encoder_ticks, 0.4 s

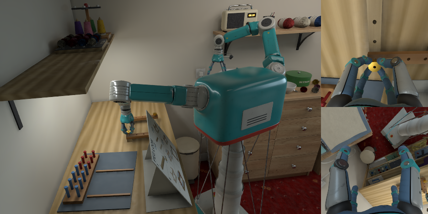R joints 136 57 -122 103 -47 70 140, 430 -198 310, 0 0 -100, 0 100 0, 126, tips 0 -73 123, 72 0 123, 0 72 123, -72 0 123. L joints 73 95 -98 106 -85 59 -41, 375 500 66, 0 0 -100, 43 -90 0, 20, tips 0 16 121, 16 0 123, 0 -17 122, -17 0 122. Torso joints 440. Base. Camera -775 791 792, 82 -37 -44, -43 -90 -5
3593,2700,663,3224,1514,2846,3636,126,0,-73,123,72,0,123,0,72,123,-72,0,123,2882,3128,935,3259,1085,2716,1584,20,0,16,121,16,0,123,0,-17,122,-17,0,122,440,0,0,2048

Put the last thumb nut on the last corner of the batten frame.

3594,2700,663,3224,1514,2846,3636,126,0,-73,123,72,0,123,0,72,123,-72,0,123,2871,3118,932,3252,1079,2703,1586,6,0,-2,111,-14,0,102,0,12,102,13,0,102,440,0,0,2048
